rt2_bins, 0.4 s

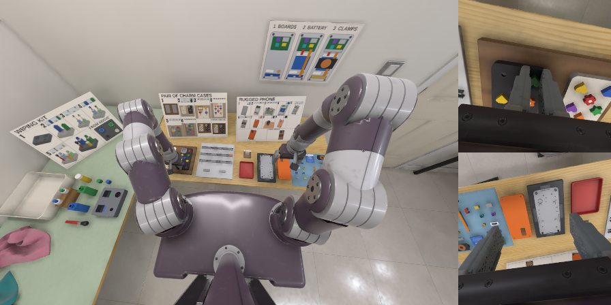R 335 -242 1050, 0 0 -100, 0 100 0, 94. L 367 337 840, 1 0 -100, 3 100 0, 16. Base. Camera 5 3 1707, 48 3 -87, 6 -100 0

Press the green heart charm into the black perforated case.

0 129 128 128 128 128 128 0 129 128 132 128 127 128 170 128 128 128
